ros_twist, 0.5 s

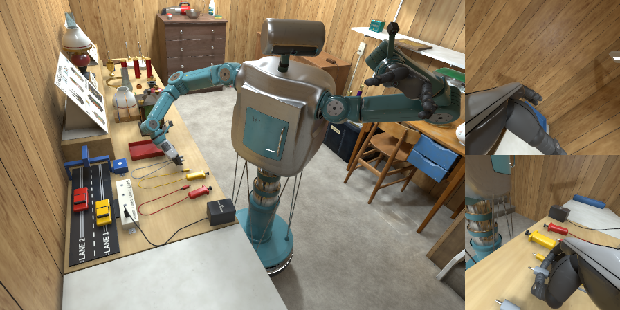R 301 -337 23, -43 12 -89, 40 91 -7, 2, tips 18 33 106, 18 56 108, 7 44 63. L 410 422 658, 99 -14 -7, -13 -98 14, 96, tips 15 12 123, 21 -106 124, 4 -106 125. Base. Camera 1036 458 871, -67 -45 -59, -60 80 7

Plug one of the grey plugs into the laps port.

right_twist: {linear: {x: 0.177, y: -0.043, z: 0.058}, angular: {x: -0.61, y: -0.62, z: -0.40}}
right_gripper: {position: 0.000}
right_thumb: {thumb_x: 0.001, thumb_y: 0.006, thumb_z: -0.002}
right_index: {index_x: 0.001, index_y: -0.006, index_z: -0.002}
right_middle: {middle_x: 0.000, middle_y: 0.000, middle_z: 0.000}
left_twist: {linear: {x: 0.000, y: 0.000, z: 0.000}, angular: {x: 0.00, y: 0.00, z: 0.00}}
left_gripper: {position: 0.096}
left_thumb: {thumb_x: 0.000, thumb_y: 0.000, thumb_z: 0.000}
left_index: {index_x: 0.000, index_y: 0.000, index_z: 0.000}
left_middle: {middle_x: 0.000, middle_y: 0.000, middle_z: 0.000}
cmd_vel: {linear: {x: 0.000, y: 0.000}, angular: {z: 0.000}}
